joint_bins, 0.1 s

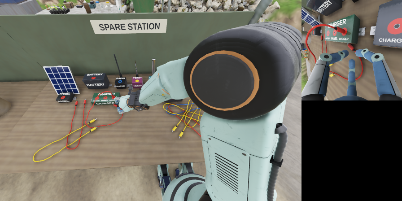R joints -34 19 120 130 18 26, 415 386 48, 38 62 -68, -35 -58 -73, 22, tips 0 -18 147, 17 10 147, -17 10 147. Torso joints 141. Base. Head -3 54. Camera 57 206 582, 58 -3 -81, -5 -100 0

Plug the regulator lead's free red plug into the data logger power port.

129 128 128 124 129 130 37 128 128 128 128 128 128 128 128 128 128 128 128 128 128 128
